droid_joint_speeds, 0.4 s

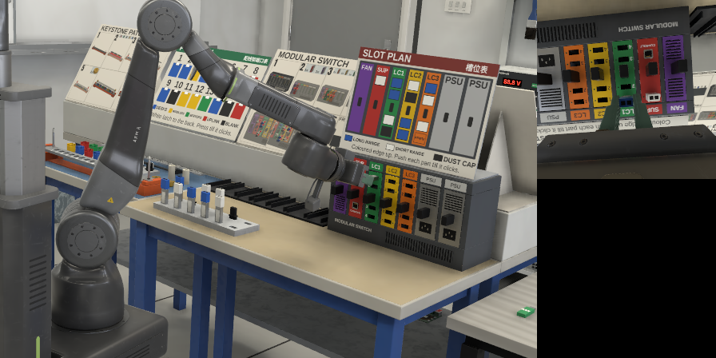R joints 52 24 88 87 37 -102, 523 -377 157, 92 -20 -34, 21 98 0, 18. Torso joints 286. Base. Camera -1108 -1046 574, 85 47 -24, 50 -86 7

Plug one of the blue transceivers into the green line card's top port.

[-0.04, 0.04, -0.05, -0.01, -0.04, 0.03, 1.00, 0.000, 0.000, 0.000, 0.000]
